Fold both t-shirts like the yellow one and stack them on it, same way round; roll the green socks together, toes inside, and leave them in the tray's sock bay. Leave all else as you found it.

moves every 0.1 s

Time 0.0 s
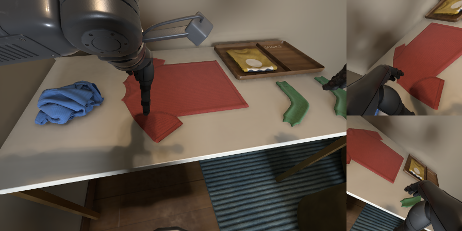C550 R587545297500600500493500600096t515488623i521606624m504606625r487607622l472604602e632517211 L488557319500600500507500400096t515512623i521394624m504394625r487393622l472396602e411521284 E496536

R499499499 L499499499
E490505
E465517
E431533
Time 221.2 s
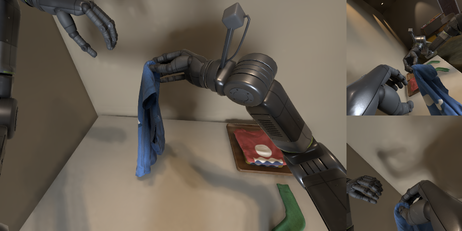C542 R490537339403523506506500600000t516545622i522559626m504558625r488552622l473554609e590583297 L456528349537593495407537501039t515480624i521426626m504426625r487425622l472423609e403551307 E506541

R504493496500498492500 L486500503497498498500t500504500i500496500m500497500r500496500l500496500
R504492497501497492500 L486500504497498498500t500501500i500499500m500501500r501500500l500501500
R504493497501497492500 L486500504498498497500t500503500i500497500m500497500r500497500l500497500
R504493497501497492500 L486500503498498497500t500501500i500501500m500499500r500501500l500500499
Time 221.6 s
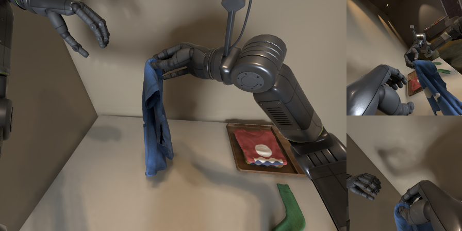C542 R491535338406534503502498600000t516545622i522559626m504558625r488552622l473554609e592576299 L449529351541591493409541497043t515482624i521424625m504425625r488423622l472422610e401551306 E506541

R504492496501497491500 L487500503498498497500t500502500i500498500m500497500r500498500l500498500
R503491495501496491500 L488501504498498497500t500501500i500500501m500499500r500499500l500499500
R504492495502496491500 L488502504498498497500t500502500i500498500m500498500r500498500l500498500
R504492496502496491500 L488504504498497497500t500501500i500500499m500500499r500499500l501500500
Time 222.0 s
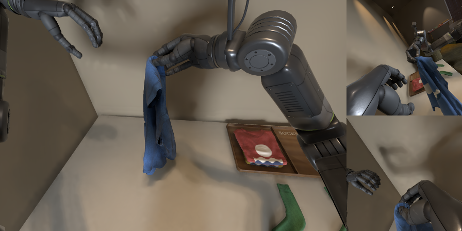C542 R492533336411545499497496600000t516545622i522559626m504558625r488552622l473554609e592568301 L444530353545589491411545493046t515484624i521423626m504422625r488422622l472420609e400551305 E506541

R504492496503496490500 L488506504499497497500t500501500i500499500m500499500r500499500l500499500
R503491496503495490500 L489509504499497496500i500499500
R503492495503495491500 L489510504499497496500t500501500r500499500l500499500
R503492496503495491500 L489512504498497496500
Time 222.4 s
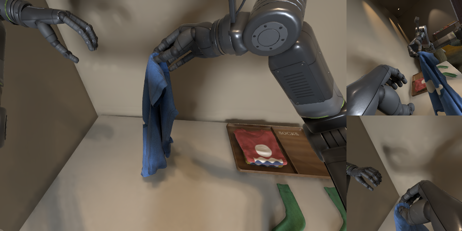C542 R494530335418557495490493599000t516545622i522559626m504558625r488552622l473554609e593561302 L439534355550586492414549488047t515484624i521422625m504422625r488421622l473419609e398555303 E506541

R503493496504495491500 L490514503498497497500
R503493496505494492500 L491516503499497497500
R503493495505494492500 L491517504499497496500i500499500m500499500l500499500
R503492495505494492500 L491518504499497496500
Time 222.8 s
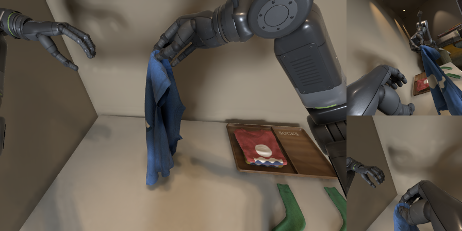C542 R494528334426566493481489597000t516545622i522559626m504558625r488552622l473554609e592555303 L435540357555583492417553484048t515485624i521422625m504421625r488421622l473419609e395559301 E506541

R503493495505493492500 L492519503499497496500
R503494496505493493500 L493519503500497497500
R503493496506493493500 L495520503500497497500t500501500r500499500e493512492
R503493495506493493500 L496520503500497497500e493512491
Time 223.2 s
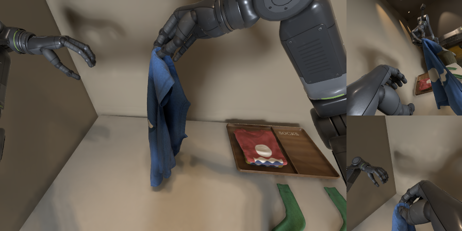C542 R496526333434574491470484594000t516545622i522559626m504557624r488552622l473554609e591551303 L432549359559580494420557480049t515485624i521421625m504421625r488421622l473418609e393565298 E506541

R503493495506492494500 L496520502500497497500
R503493495507492494500 L496519502500497497500
R503494496507492495500 L498518502500497497500
R503494495507492495500 L499518501500498497500
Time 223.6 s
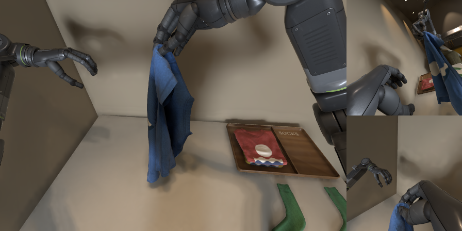C542 R497525331441580491458479588000t516545622i522559626m504557624r488552622l473554609e591548303 L431557361563578497424561477049t515486624i521421625m504421625r488420622l473418609e390570294 E506541

R503494495507491495500 L499517501500498497500
R503494496507491496500 L499515501500498497500
R502495496507492497500 L500511501
R502495496507492497500
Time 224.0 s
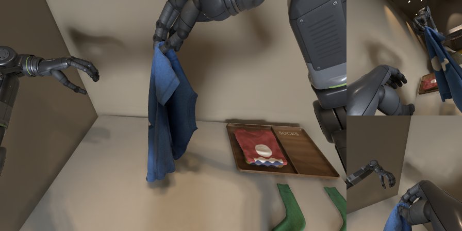C542 R497523330447584493447473581000t516545622i522559626m504557624r488552622l473554609e590546303 L430562362566575498427563475049t515486624i521421625m504421625r488420622l473418609e390575292 E506541

R503495495507491497500
R503496496507491498500
R503496496507492498500
R502496496506492499500
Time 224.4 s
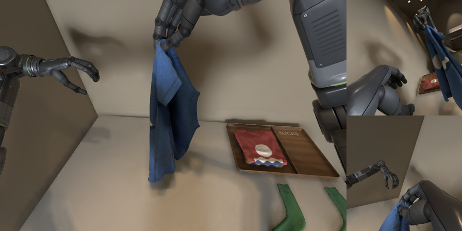C542 R498522329450587495437468571000t516545622i522559626m504557624r488552622l473554609e589546303 L430562362566575498426563475049t515486624i521421625m504421625r488420622l473418609e390575292 E506541

R502496496506492499500 L501499498
R502497496506492500500
R502497496505492500500
R502497497505492500500
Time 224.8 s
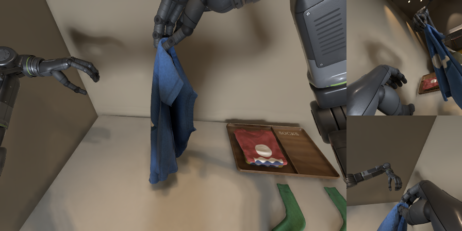C542 R498521328451587496429464561000t516545622i522559626m504557624r488552622l473554609e589547304 L430563362566575498426563475049t515486624i521421625m504421625r488420622l473418609e390575292 E506541

R502497497505492500500
R502497497505492500500
R502497497504493500500
R502497497504494501500
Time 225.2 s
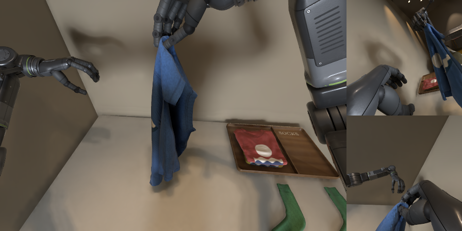C542 R499520328452588496424460551000t517545622i522559626m504557624r488552622l473554609e588548304 L430563362566575498426563475049t515486624i521421625m504421625r488420622l473418609e390575292 E506541

R502498497503495501500
hold
hold
hold
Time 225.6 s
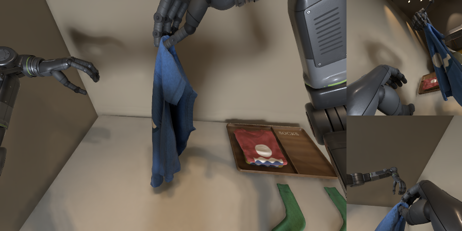C542 R499520328451587496422459547000t517545622i522559626m504557624r488552622l473554609e588549304 L430563362566575498426563475049t515486624i521421625m504421625r488420622l473418609e390575292 E506541

hold
hold
hold
hold
hold
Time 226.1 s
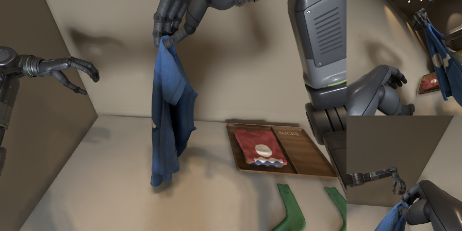C542 R499520328451587496422459547000t517545622i522559626m504557624r488552622l473554609e588549304 L430563362566575498426563475049t515486624i521421625m504421625r488420622l473418609e390575292 E506541

hold
hold
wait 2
R503499499500502500500 L503503497498498501500
R504499499500505500500 L504508495495496501500
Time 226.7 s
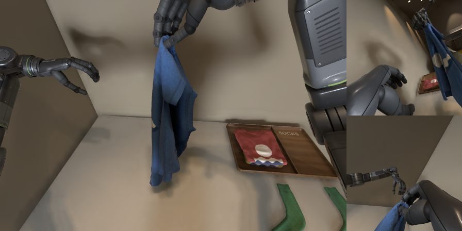C542 R499520328451587497423459548000t517545622i522559626m504557624r488552622l473554609e588549304 L430563362565576498426563474049t515486624i521421625m504421625r488420622l473418609e390575291 E506541

R505498498500506500500 L505512494493495502500
R505498498501506499500 L505513494493495502500
R506498498501507499500 L505514494493494502500
R506499499500507500500 L505514494492494502500
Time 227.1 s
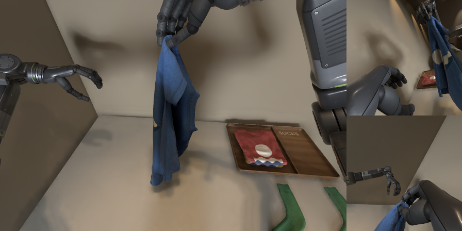C542 R500520328452588502427459554000t516545622i522559626m504557624r488552622l473554609e590548303 L432569360564577495427558463049t515486624i521421625m504421625r488420622l473418609e387578287 E506541

R506499499500508500500 L506515493491494502500
R506499499500508499500 L507516493490494501500
R507498499501508499500 L508516492490493501500e491503485
R507498499501508500500 L508516492490493501500e491501485
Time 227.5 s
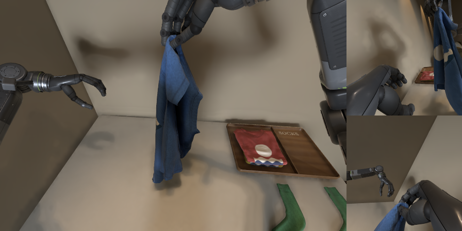C542 R502520328453588507433460562000t516545622i522559626m504557624r488552622l473554609e593547302 L434576357563577490430550449049t515486624i521421625m504421625r488420622l473418609e384580281 E506541

R507498499500509500500 L508517492490493501500
R507499499500509499500 L508518492490493500500
R508499499500510499500 L508518492490493500500
R508498499501510499500 L509518492489493499500t500499500r500501500
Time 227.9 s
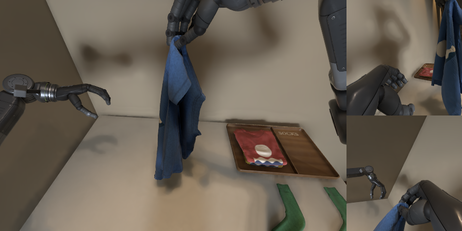C542 R505520329455588513441460570000t516545622i522559626m504557624r488552622l473554609e595545301 L437583355564576485436542436049t515486624i521421625m504421625r488420622l473418609e381582275 E506541

R507498499501510499500 L510519491489493499500
R507498499500510499500e505490496 L510519491489493499500
R508499499500510499500e506489495 L510518491489493498500
R508498499500510499500 L510518491490493498500i500501500m500501500l500501500
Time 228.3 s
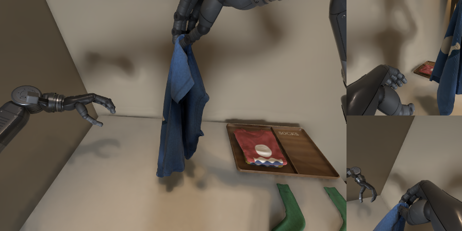C542 R508520330459589519451460578000t516545622i522559626m504557624r488552622l473554609e598541299 L441591352567572480443532424049t515485624i521421625m504421625r488421622l473418609e378583270 E506541

R507498499500510499500 L511518490490493497500
R507498499500511499500 L511518491490493497500
R508499499500511499500 L510518491490493496500
R508498499500511499500 L511518491490493496500
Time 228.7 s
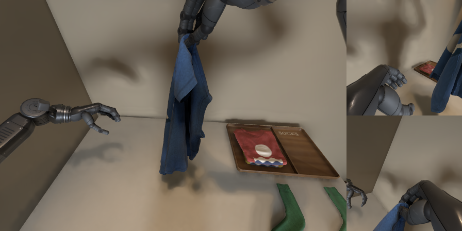C542 R510519330463590525462461584000t516545622i522559626m504557624r488552622l473554609e598537298 L445599348572566477452523415048t515485624i521422625m504422625r488421622l473419609e377584266 E506541

R508499499500511499500 L512518490491493495500e496500488
R507498499500510499500 L512517490491493495500
R507498499500510499500 L512516490492493495500
R507499499500510499500 L513516490492493495500t500499500r500501500l500501500
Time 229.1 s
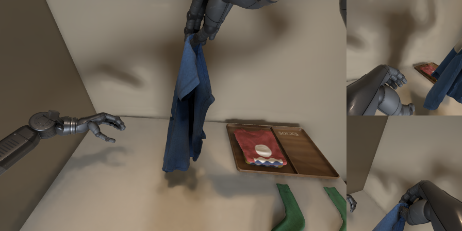C542 R513520331468590530474462589000t516545622i522559626m504557624r488552622l473554609e598534297 L449606345579557477462515409048t515485624i521422625m504422625r488421622l473419609e376584261 E506541

R507498499501510500500 L513516491493494494500
R508498500500510500500 L513515491493494494500
R507498500500510499500 L513514491494494494500
R507499499500509499500 L514514490494494494500t500499500
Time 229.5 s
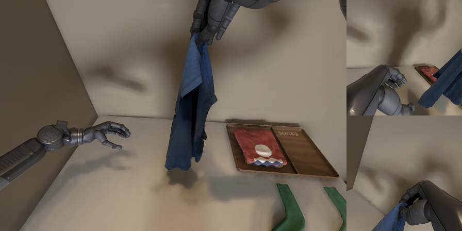C542 R516519331473590534487462591000t516545622i522559626m504557624r488552622l473554609e597530297 L455612341585548479471508405047t515484624i521422625m504422625r488422622l473420609e376587258 E506541

R506499499500509499500e498489497 L513513491495494494500i500501500m500501500
R506499499500509499500e500487495 L513513491496494494500
R506498500500509499500e500485494 L513512492496494494500
R506498499500508500500e501486494 L513511492496495494500t500499500r500501500l500501500
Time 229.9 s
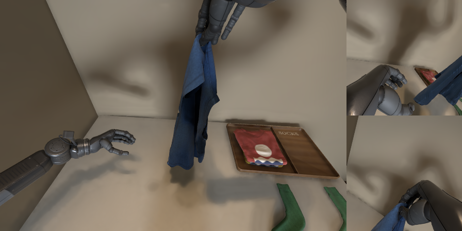C542 R518519331479591537498462592000t516545622i522559626m504557624r488552622l473554609e597525295 L460617338590539483480504402045t515483624i521423625m504423625r488422622l473420609e377591254 E506541

R506498500499508500500e501487494 L513510492497495494500
R506499500499507500500e500487494 L512510492498495495500
R506499500500507499500e500488494 L511509493498495495500
R505498499500507499500e500487494 L511508493498496495500
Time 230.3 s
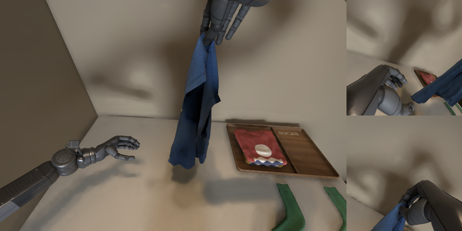C542 R520519332483591538507462592000t516545622i522559626m504557624r488552622l473554609e597520293 L464621336594531488487502401045t515483624i521423625m504423625r488423622l473421609e379595250 E506541

R505499499500506500500e499488494 L510508494498496496500i500501500m500501500
R504499500500505500500e500489494 L509506494499496496500
R504499500 L506504496
R503498499500501500500 L504501498
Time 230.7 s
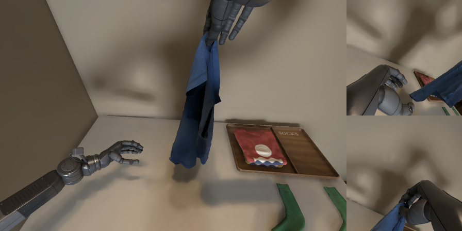C542 R521519332486591539513462592000t516545622i522559626m504557624r488552622l473554609e597516291 L468624334596526492492500400044t515483624i521424625m504424625r488423622l473421609e381600247 E506541

R502499499
hold
hold
hold
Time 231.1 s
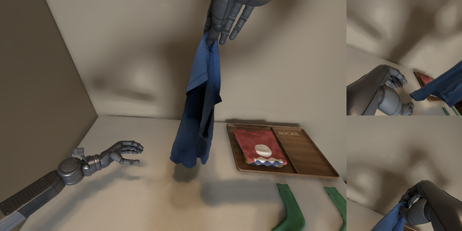C542 R521519332486591539514463592000t516545622i522559626m504557624r488552622l473554609e597516290 L468624334596526492492500400044t515483624i521424625m504424625r488423622l473421609e381600247 E506541

hold
R501500500 L501499500
hold
hold
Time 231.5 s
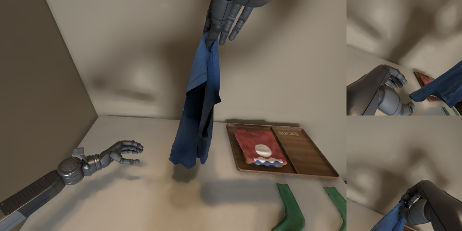C542 R521519332486591539514463592000t516545622i522559626m504557624r488552622l473554609e597516291 L468624334596526492492500400044t515483624i521424625m504424625r488423622l473421609e381600247 E506541

hold
R502499499
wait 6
L506496498500500499500
L512492496499500498500r500501500
L516489494499500498500
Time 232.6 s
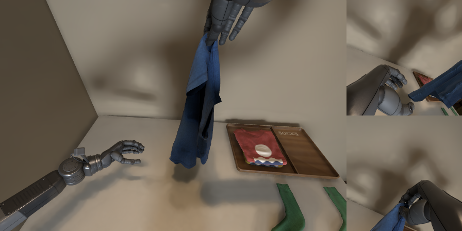C542 R521519332486591539514463592000t516545622i522559626m504557624r488552622l473554609e597516291 L470623334597525492492500400044t515483624i521424625m504424625r488423622l473421609e381600248 E506541

L517488493500500498500
L518487493500500498500
L520487493500500497500t500499500l500501500
L521487493500500497500i500501500m500501500
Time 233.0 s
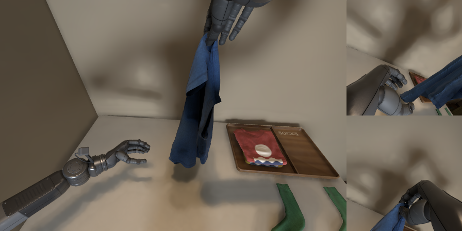C542 R521519332486591539514463592000t516545622i522559626m504557624r488552622l473554609e597516291 L476618331597522492492500400044t515483624i521424625m504424625r488423622l473421609e380598250 E506541

L522488493500500497500
L522490493500500498500
L522491494500500498500t500499500r500501500
L523493495500500498500
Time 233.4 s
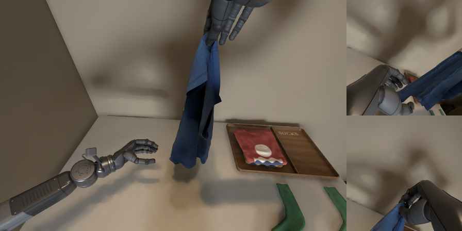C542 R521519332486591539514463592000t516545622i522559626m504557624r488552622l473554609e597516291 L484615329598518492492500400042t515482624i521425625m504425625r488424622l473422609e381597254 E506541

L523495495
L522496495500500499500
L520497496500500499500t500499500l500501500
L520497496t500499500i500501500m500501500
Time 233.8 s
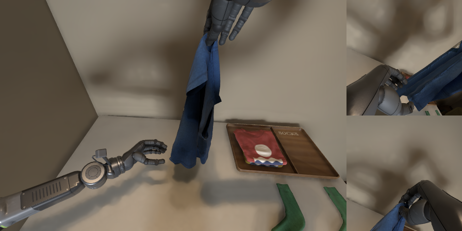C542 R521519332486591539514463592000t516545622i522559626m504557624r488552622l473554609e597516291 L493613327598516492492500400041t515481625i521425625m504425625r488424622l473422609e381595263 E506541

L520497496500500499500t499500500
L518497497500500499500t500501500
L516498497t500500499r500501500
L514499498t500499500
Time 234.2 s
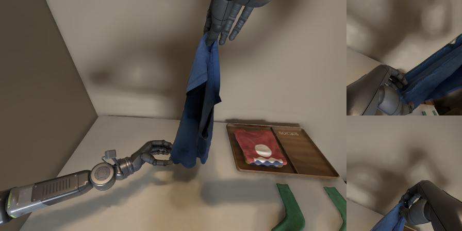C542 R521519332486591539514463592000t516545622i522559626m504557624r488552622l473554609e597516291 L501612326599514492492500400040t515481624i521425625m504426625r488425622l473423609e384593270 E506541

L512499498t500499500
L508500499
hold
L501499499t500501500
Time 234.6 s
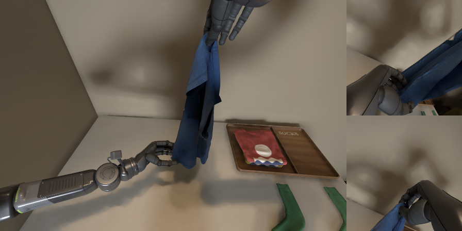C542 R521519332486591539514463592000t516545622i522559626m504557624r488552622l473554609e597516291 L504612325599514492492500400039t515480624i521425625m504426625r488425622l473423609e385593274 E506541

hold
hold
hold
hold
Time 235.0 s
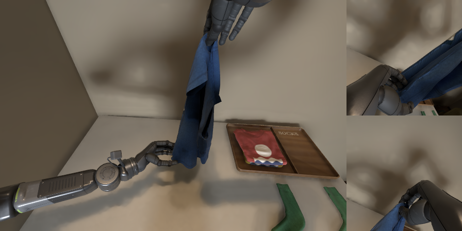C542 R521519332486591539514463592000t516545622i522559626m504557624r488552622l473554609e597516291 L504612325599515492492500400040t515481624i521425625m504426625r488425622l473423609e385593274 E506541

hold
hold
Li500501500r500504500l500504500
Lt500494500i500503500m500502500r500506500l500506500
Lt500499500i500501500r500502500l500501500
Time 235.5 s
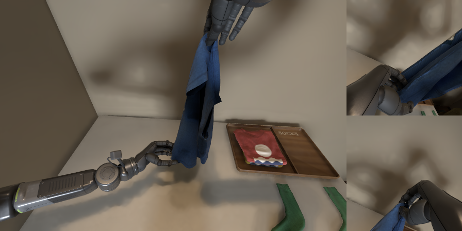C542 R521519332486591539514463592000t516545622i522559626m504557624r488552622l473554609e597516291 L504612325599515492492500400036t515478624i521427625m504427625r488430622l473427609e385593274 E506541

Lt500496500i500502500r500503500l500503500
Lt501487497i500507499m500504499r500503500l500504500
Lt500498500i500501500m500501500r500501500l500502500
Lt500494499i500504500m500503500r500503500l500504500
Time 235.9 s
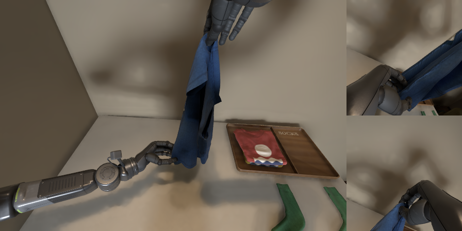C542 R521519332486591539514463592000t516545622i522559626m504557624r488552622l473554609e597516291 L504612325599515492492500400027t515472623i521431625m504429625r488431622l473429609e385593274 E506541

Lt499503501i500501500m500503500r499500500l500501500
Lt500495499i500504499m500502500r500503500l500503500
Lt501486496i500508498m500504499r500503500l500503500
Lt502477493i500512497m500505498
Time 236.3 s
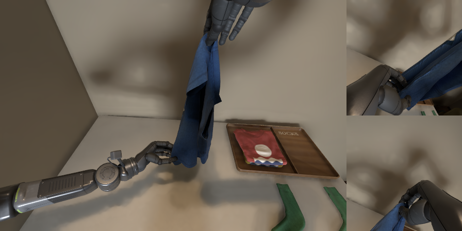C542 R521519332486591539514463592000t516545622i522559626m504557624r488552622l473554609e597516291 L504612325599515492492500400013t516463621i521437624m504433624r487435622l472433609e385593274 E506541

Lm500505498r500503500l500502500
Lt501489496i500507498m500505499r500503500l500503500
Lt501493497i499507498r500503500l500503500
Lt501492497m500504500r500503500l500503500
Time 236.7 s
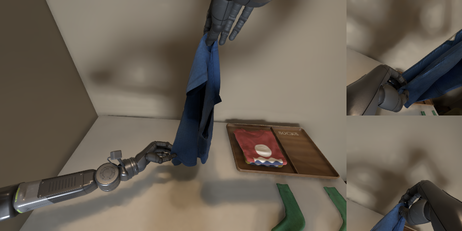C542 R521519332486591539514463592000t516545622i522559626m504557624r488552622l473554609e597516291 L504612325599515492492500400000t516454619i521441623m504438623r487438622l472436609e385593274 E506541

Lt501491497i499508498r500503500l500503500
Li500509498m500504500
Lt501490496i500510497m500504499r500503500l500503500
Lt501489496i500511497m500504499
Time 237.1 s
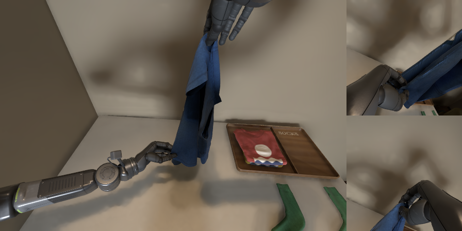C542 R521519332486591539514463592000t516545622i522559626m504557624r488552622l473554609e597516291 L504612325599515492492500400000t516454620i521441624m504441624r487442622l472440609e385593274 E506541

Lt501488495m500504499r500503500l500503500
Li499512496
Lt501487495m500505499r500502500l500502500
Lt502487494
Lt502487494i500513495r500502500l500502500
Lt502487494i500514495m501505498
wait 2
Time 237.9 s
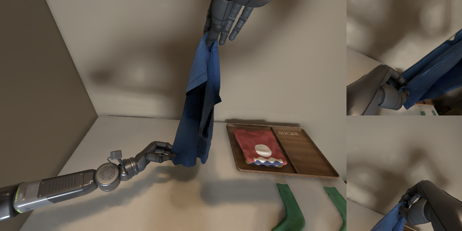C542 R521519332486591539514463592000t516545622i522559626m504557624r488552622l473554609e597516291 L504612325599515492492500400000t517454621i522441625m504444624r487446622l472445609e385593274 E506541

Lt501486493r500501500l500501500
Li499514495
hold
L498499500
L494497501500501499500
L489496501500502499500i498514495
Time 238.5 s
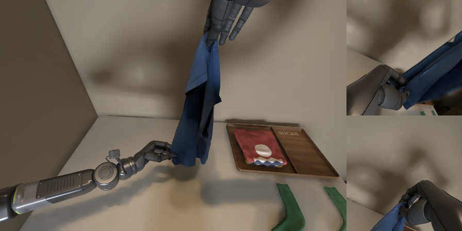C542 R521519332486591539514463592000t516545622i522559626m504557624r488552622l473554609e597516291 L502611326599514491491500400000t517454621i522442625m504444624r487447622l472445609e385593272 E506541

L487496501499503500500
L485495501
L485494502500502500500t502485493m500504498
L485494501500503500500r500501500
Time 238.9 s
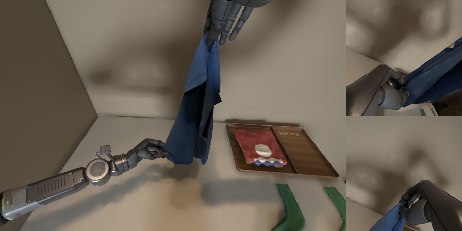C542 R521519332486591539514463592000t516545622i522559626m504557624r488552622l473554609e597516291 L497610327598514488488499401000t516454621i521442625m504444624r488447622l472445609e382594266 E506541

L485494502500503500500
L485492502500503500500i500515494e496500488
L484492503e495498490
L483492503500502500500m500504499l500501500
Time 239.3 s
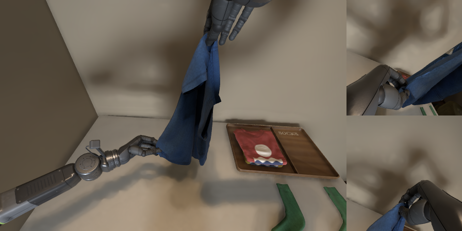C542 R521519332486591539514463592000t516545622i522559626m504557624r488552622l473554609e597516291 L489607328598514484484499401000t517454621i522442625m504445623r488448622l472445609e381595261 E506541

Re502497497 L484492502499503500500
R502500499e504494494 L484492502499503500500
R504502499499500500500e506495493 L485493502500503500500t501484493
R505504498e507497494 L486494502500503500500
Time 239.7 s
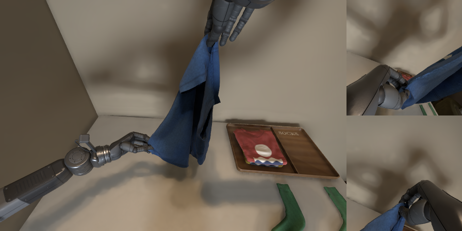C542 R522520332486591538513463592000t516545622i522559626m504557624r488552622l473554609e599515289 L483604329597514480480498402000t517453621i523442626m504446624r488448622l472446609e379593257 E506541

R506504499499499500500 L487494503
R506504499 L486493503500502500500
R506505499499499500500 L486493502500502501500m500503498r500501500
R505505499 L485492503500502503500
